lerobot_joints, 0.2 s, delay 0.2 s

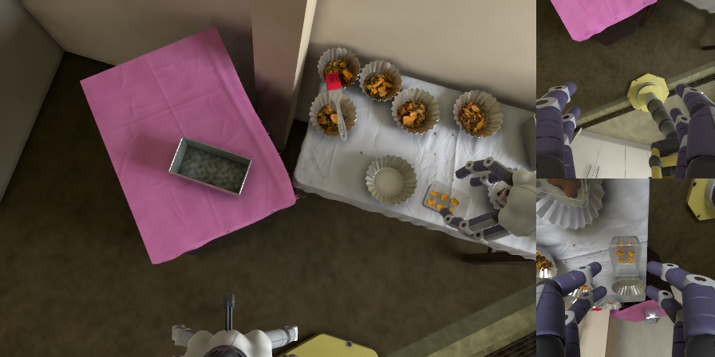R joints 127 72 -124 116 106 -58 -103, 672 -430 855, 31 37 -88, -78 63 0, 93, tips 29 -62 234, 29 56 234, -29 56 234, -29 -56 234. L joints 127 41 -92 117 -56 97 -27, 484 217 1061, 0 0 -100, -25 -97 0, 202, tips 29 117 235, 29 -117 235, -29 -117 235, -29 117 235. Torso joints 461. Camera 625 120 2039, 18 -5 -98, -24 -97 1
{"right_j1.pos": 126.9, "right_j2.pos": 71.9, "right_j3.pos": -123.7, "right_j4.pos": 115.5, "right_j5.pos": 106.0, "right_j6.pos": -58.2, "right_j7.pos": -102.7, "right_grip.pos": 46, "right_thumb_x.pos": 29.5, "right_thumb_y.pos": -62.3, "right_thumb_z.pos": 234.2, "right_index_x.pos": 29.5, "right_index_y.pos": 56.3, "right_index_z.pos": 234.1, "right_middle_x.pos": -29.5, "right_middle_y.pos": 56.3, "right_middle_z.pos": 234.1, "right_ring_x.pos": -29.5, "right_ring_y.pos": -56.3, "right_ring_z.pos": 234.1, "left_j1.pos": 126.9, "left_j2.pos": 41.3, "left_j3.pos": -91.9, "left_j4.pos": 116.8, "left_j5.pos": -55.6, "left_j6.pos": 97.1, "left_j7.pos": -27.0, "left_grip.pos": 100, "left_thumb_x.pos": 29.5, "left_thumb_y.pos": 116.8, "left_thumb_z.pos": 234.6, "left_index_x.pos": 29.5, "left_index_y.pos": -116.6, "left_index_z.pos": 234.6, "left_middle_x.pos": -29.5, "left_middle_y.pos": -116.7, "left_middle_z.pos": 234.6, "left_ring_x.pos": -29.5, "left_ring_y.pos": 116.8, "left_ring_z.pos": 234.5, "t1.pos": 460.9}

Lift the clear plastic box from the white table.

{"right_j1.pos": 125.8, "right_j2.pos": 72.8, "right_j3.pos": -123.4, "right_j4.pos": 115.3, "right_j5.pos": 106.7, "right_j6.pos": -57.1, "right_j7.pos": -105.7, "right_grip.pos": 50, "right_thumb_x.pos": 29.5, "right_thumb_y.pos": -63.6, "right_thumb_z.pos": 234.2, "right_index_x.pos": 29.5, "right_index_y.pos": 63.4, "right_index_z.pos": 234.1, "right_middle_x.pos": -29.5, "right_middle_y.pos": 63.4, "right_middle_z.pos": 234.1, "right_ring_x.pos": -29.5, "right_ring_y.pos": -64.2, "right_ring_z.pos": 234.1, "left_j1.pos": 126.9, "left_j2.pos": 41.3, "left_j3.pos": -91.9, "left_j4.pos": 116.9, "left_j5.pos": -55.6, "left_j6.pos": 97.1, "left_j7.pos": -26.9, "left_grip.pos": 100, "left_thumb_x.pos": 29.5, "left_thumb_y.pos": 116.8, "left_thumb_z.pos": 234.6, "left_index_x.pos": 29.5, "left_index_y.pos": -116.6, "left_index_z.pos": 234.6, "left_middle_x.pos": -29.5, "left_middle_y.pos": -116.7, "left_middle_z.pos": 234.6, "left_ring_x.pos": -29.5, "left_ring_y.pos": 116.8, "left_ring_z.pos": 234.5, "t1.pos": 461.0}
